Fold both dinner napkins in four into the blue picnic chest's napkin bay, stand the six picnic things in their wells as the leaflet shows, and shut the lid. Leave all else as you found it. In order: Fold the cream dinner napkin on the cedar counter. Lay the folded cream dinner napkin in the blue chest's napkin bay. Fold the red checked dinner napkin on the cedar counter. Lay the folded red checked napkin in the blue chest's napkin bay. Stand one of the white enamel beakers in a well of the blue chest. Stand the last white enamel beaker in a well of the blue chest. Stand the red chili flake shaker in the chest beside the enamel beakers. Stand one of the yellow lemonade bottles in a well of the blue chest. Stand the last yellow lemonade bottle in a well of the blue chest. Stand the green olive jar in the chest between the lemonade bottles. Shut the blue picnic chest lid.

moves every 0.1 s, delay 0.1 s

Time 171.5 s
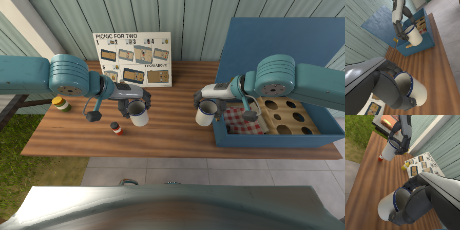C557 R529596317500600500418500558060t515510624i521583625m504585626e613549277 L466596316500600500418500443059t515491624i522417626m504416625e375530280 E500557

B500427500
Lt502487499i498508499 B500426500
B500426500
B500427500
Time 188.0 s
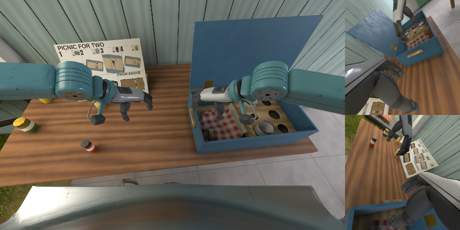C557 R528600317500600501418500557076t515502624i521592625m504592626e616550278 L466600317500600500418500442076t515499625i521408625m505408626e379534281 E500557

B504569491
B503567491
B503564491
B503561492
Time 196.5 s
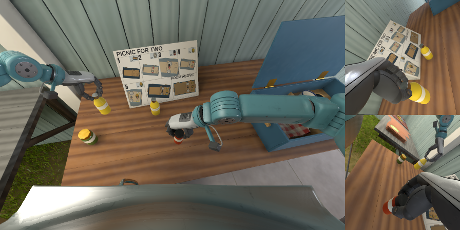C557 R505613302499600500405499531029t515524625i521567625m504568625e600562288 L420602339499600500436500423016t516471624i522438626m504440625e368534262 E500557

R524482516500508500500 L547482477499508500500e506490512
R524482516500508500500 L548482478500508499500
R525483516500509500500 L548482478500508499500
R524483516500509500500 L547483477500508500500
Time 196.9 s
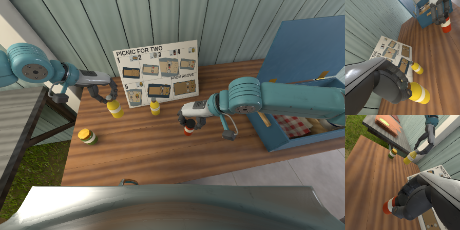C557 R515605308499600500409499543029t515524625i521567625m504568625e609555284 L440595329499600500428500431016t516471624i522438626m504440625e370530266 E500557

R524483515499508500500 L547483477500508500500
R523484515500508499500 L545483478499507500500e516488524
R518488512500506499500 L535487483499506500500e515489520
R511491508500504500500 L523491489500504499500e512492512
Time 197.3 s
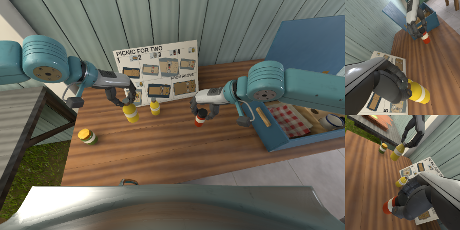C557 R525598315500600500416500554029t515524625i521567625m504568625e615550279 L460588319499600500420499439016t516471624i522438626m504440625e376526275 E500557

R505495503 L511495495500502499500
hold
R500500500
L500500500
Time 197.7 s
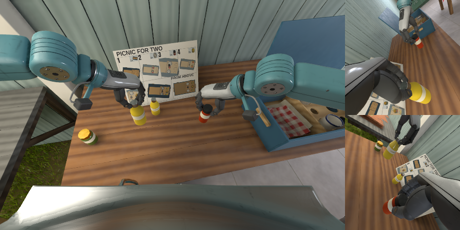C557 R528596317500600500418500557029t515524625i521567625m504568625e616548278 L466585317499600500418499443016t516471624i522438626m504440625e379524279 E500557

hold
Li499509497m501503499
B500497500
B500492501
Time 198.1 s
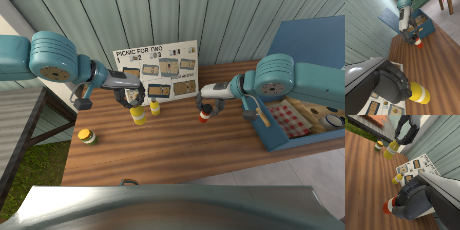C557 R528596317500600500417500556029t515524625i521567625m504568625e616548278 L466586317500600500418500442016t516471624i522438626m504440625e379524279 E500557

B499486502
B499481502
B499476503
B499470504
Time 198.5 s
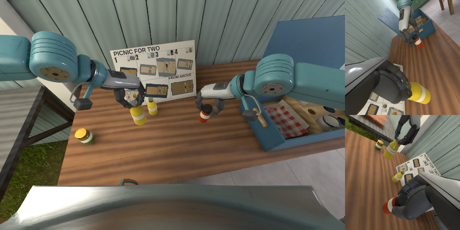C557 R528596317500600500417500556029t515524625i521567625m504568625e617548278 L466586317500600500418500442016t516471624i522438625m504440625e379525279 E500557

B498465504
B498460504
B498456505
B498452506
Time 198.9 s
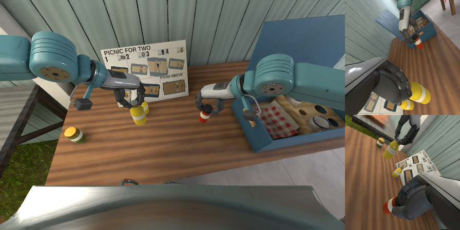C557 R528596317500600500417500556029t515524625i521567625m504568625e617548278 L466586317500600500418500442016t516471624i522438625m504440625e379525279 E500557

B498448507
B498444507
B498440507
B497437507
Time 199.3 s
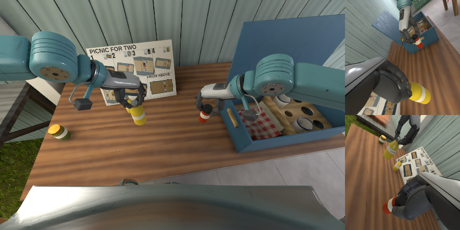C557 R528596317500600500417500556029t515524625i521567625m504568625e617548278 L466586317500600500418500442016t516471624i522438625m504440625e379525279 E500557

B497435508
B497433508
B497430508
B497428509
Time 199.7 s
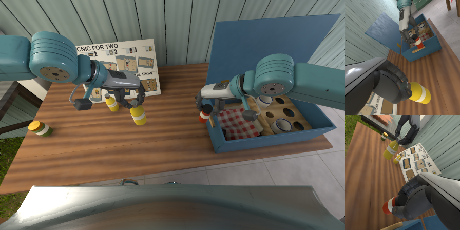C557 R528596317500600500417500556029t515524625i521567625m504568625e617548278 L466586317500600500418500442016t516471624i522438625m504440625e379525279 E500557

B497427509
B497427509
B497427509
B497427509
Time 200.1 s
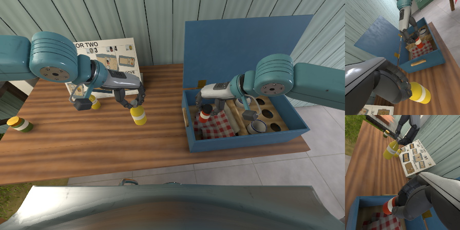C557 R528596317500600500417500556029t515524625i521567625m504568625e616548278 L466586317500600500418500442016t516471624i522438625m504440625e379525279 E500557

L500499500 B497427508
B498428508
B498430509
B497431509
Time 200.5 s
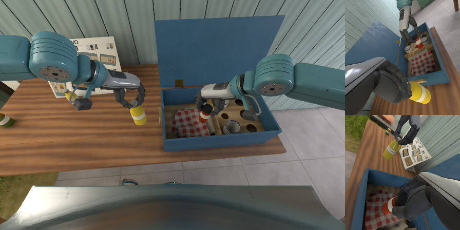C557 R528596317500600500417500556029t515524625i521567625m504568625e616548278 L466586317500600500418500442016t516471624i522438625m504440625e379525279 E500557

B497433508
B497436507
B497439507
B498443507
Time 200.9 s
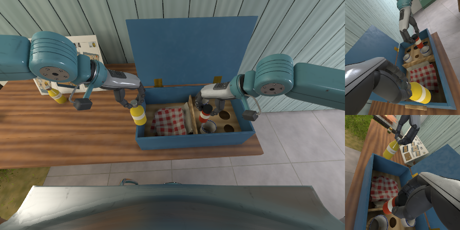C557 R528596317500600500417500556029t515524625i521567625m504568625e616548278 L466586317499600500418499442016t516471624i522438625m504440625e378525279 E500557

B498446507
B498450506
B498454505
B498458505
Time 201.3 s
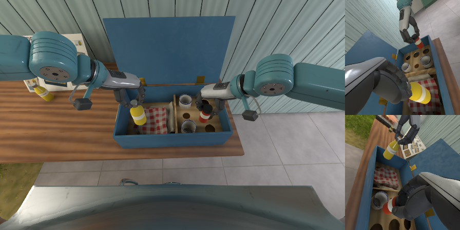C557 R528596317500600500417500556029t515524625i521567625m504568625e616548278 L466586317499600500418499442016t516471624i522438625m504440625e378524279 E500557

B498463505
B499468504
B499474503
B499479502
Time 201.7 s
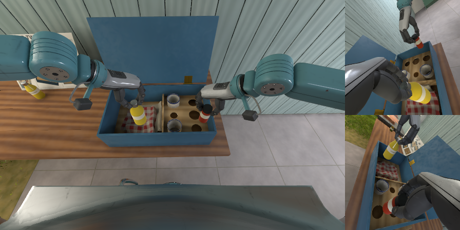C557 R528596317500600500417500556029t515524625i521567625m504568625e617548278 L466586317499600500418499442016t516471624i522438625m504440625e380524279 E500557

B499484502
B499489502
Lt502489497i498509497
hold
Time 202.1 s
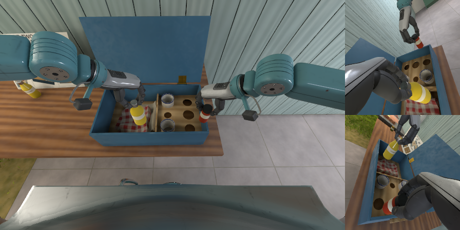C557 R528596317500600500417500556029t515524625i521567625m504568625e616548278 L466586317499600500418499442016t516471624i522438625m504440625e378524279 E500557

hold
hold
hold
hold
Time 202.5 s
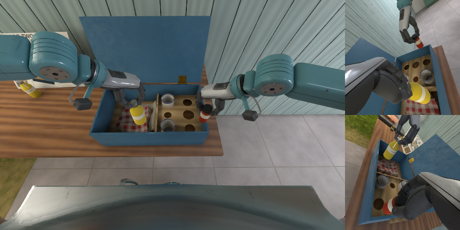C557 R528596317500600500417500556029t515524625i521567625m504568625e617548278 L466586317500600500418500442017t516471624i520438625m504440625e379524279 E500557

hold
R493500504
R486501509500499500500
R474501516500498500500
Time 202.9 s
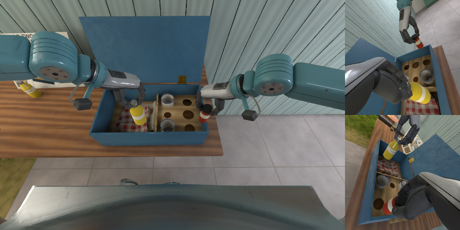C557 R527596317500600500417500556029t515524625i521567625m504568625e616548279 L466586317500600500418500442017t516471624i520438625m504440625e379524279 E500557

R464502522500497500500
R459502525500497500500
R458503526501497500500
R457502526501497500500
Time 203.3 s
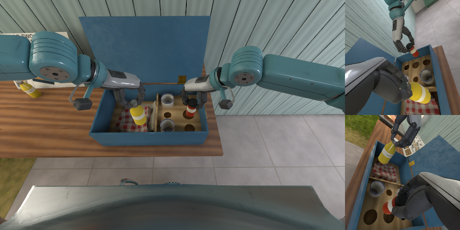C557 R514597326500600499415500553029t515524625i521567625m504568625e603551290 L466586317499600500418499442017t516471624i520438625m504440625e379524279 E500557

R458503526501497500500
R463509523501497500500e461502518 Lt500489497i500509497
R469516519
R481527512
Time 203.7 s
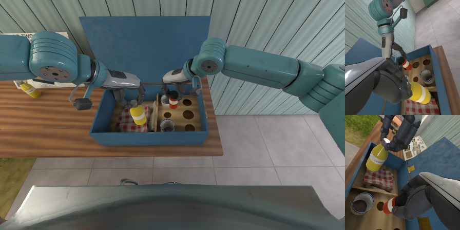C557 R497600336501600500413501549029t515524625i521567625m504568625e586553300 L466586317499600500418499442017t516471624i520438625m504440625e379524279 E500557

R492537505
R499534501
R500523500500499500500
R500511500
